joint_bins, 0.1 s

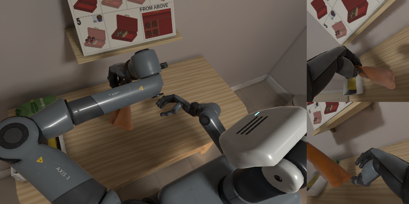R joints -20 14 -10 135 41 -51 44, 475 -115 980, 19 87 -46, 98 -22 -1, 39, tips 16 19 124, 26 75 124, 6 75 125, -15 75 121. L joints 91 54 -73 123 66 -101 94, 530 53 1160, -3 16 -99, -98 -20 0, 0, tips 16 -43 122, 24 -57 124, 6 -55 124, -13 -51 121. Torso joints 707. Base. Camera 66 227 1757, 48 -34 -81, -46 -88 10

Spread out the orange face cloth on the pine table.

129 129 128 127 129 128 127 105 128 128 128 128 128 128 128 128 128 128 128 128 130 126 126 126 129 125 130 0 128 128 128 128 128 128 128 128 128 128 128 128 128 128 128 128
